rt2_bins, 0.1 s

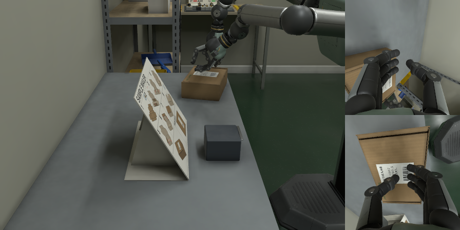R 602 -162 136, 9 -2 -100, -96 28 -9, 17, tips 0 -16 145, 23 18 147, 0 18 148, -23 18 147. L 695 16 175, 72 -21 -67, 64 -18 75, 16, tips 0 17 145, 23 -15 147, 0 -16 147, -23 -15 147. Base. Camera 817 1576 624, -1 -91 -40, -100 1 -1

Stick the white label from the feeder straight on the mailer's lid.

0 130 114 138 128 128 128 226 128 128 128 128 128 128 128 128 128 128 128 128 128 128 128 128 128 128 223 128 128 128 128 128 128 128 128 128 128 128 128 128 128 128
